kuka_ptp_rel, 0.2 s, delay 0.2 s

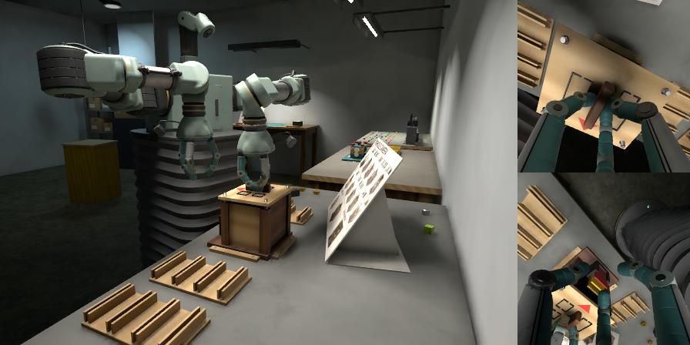R joints 102 55 -94 142 -115 106 109, 323 -222 194, 0 1 -100, -57 82 0, 44, tips 0 -30 147, 26 15 147, -26 15 146. L joints 95 -11 -94 72 -121 111 27, 462 -132 164, -1 9 -100, 94 -33 -4, 7, tips 0 9 145, 16 -10 148, -7 0 143. Torso joints 416. Base. Camera 1010 -763 387, -64 74 -22, 76 66 1

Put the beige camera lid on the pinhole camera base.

R: GRIP(43.8)
L: GRIP(8.3)
L: SET_thumb({thumb_x 0.5, thumb_y 7.8, thumb_z 3.8})
L: SET_index({index_x 11.3, index_y -9.5, index_z 6.0})
L: SET_middle({middle_x -7.9, middle_y -3.2, middle_z 3.7})
